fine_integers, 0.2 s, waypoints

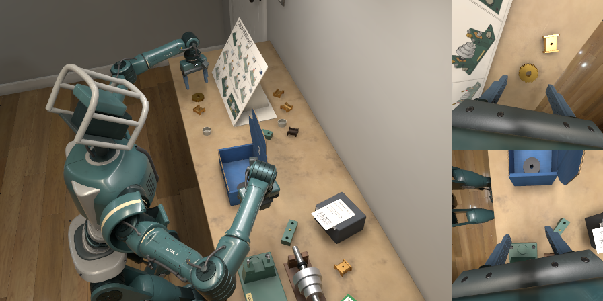R 398 -254 160, 0 26 -97, 100 0 0, 70. L 490 537 86, 1 0 -100, -100 -8 -1, 80. Base. Camera 61 -1007 1203, 24 68 -69, 92 -39 -7
39832,-25381,16017,-20792,-20861,-2775,6972,48999,53743,8644,-23075,21285,-130,7967,0,0,0

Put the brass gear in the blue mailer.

39829,-25361,16027,-20950,-20751,-2809,6972,48779,53994,4170,-23005,21317,-181,8152,-13,-58,4
